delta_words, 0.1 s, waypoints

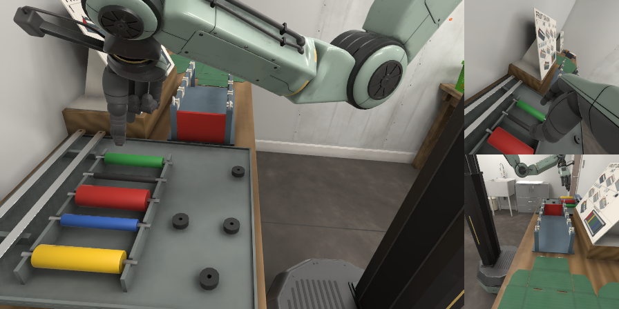R -168 247 444, -19 98 3, -4 -3 100, 33, tips 19 20 148, 20 92 150, 8 53 90, -14 48 79. Base. Camera 1268, 4 55 83, 100 -8 0

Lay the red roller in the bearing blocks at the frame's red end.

R left 14 down 12 near 43 tipnear 1 open 1t500500500i500500500m500500499r500500500 B501500500
